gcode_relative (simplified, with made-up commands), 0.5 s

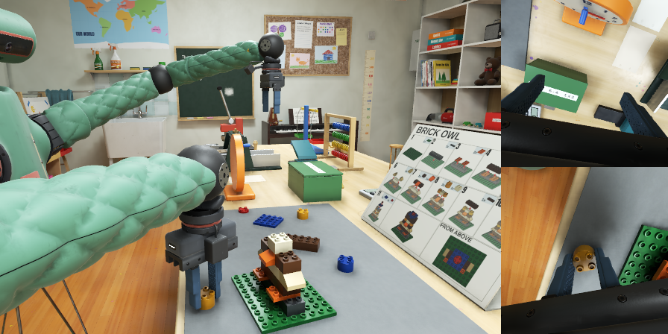R 499 -385 28, 0 0 -100, 86 51 0, 30. L 824 251 295, 0 0 -100, 0 100 0, 110. Camera 446 -894 358, 25 94 -22, 97 -26 -1

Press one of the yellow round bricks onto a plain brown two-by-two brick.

T1 G91 G1 X17.1 Y-5.1 Z85.0 A0.2 B-0.1 C-3.3 S0.0
T2 G91 G1 X-0.4 Y0.2 Z0.3
